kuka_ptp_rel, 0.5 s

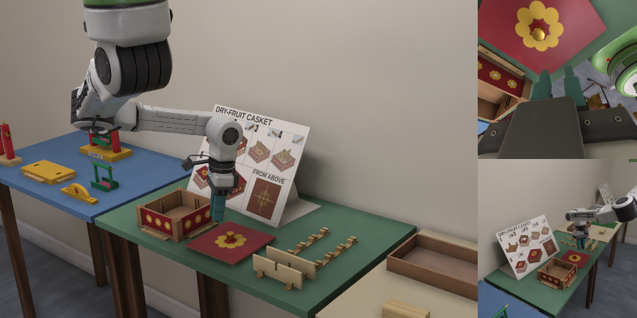R joints -81 66 108 90 -63 -83 11, 673 222 110, -15 8 -99, -49 -87 0, 22. Torso joints 583. Base. Camera -265 -908 810, 63 69 -35, 72 -69 -6

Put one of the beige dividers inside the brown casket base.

PTP_REL {A1 11.98, A2 1.15, A3 4.53, A4 6.93, A5 4.50, A6 -5.52, A7 3.88}
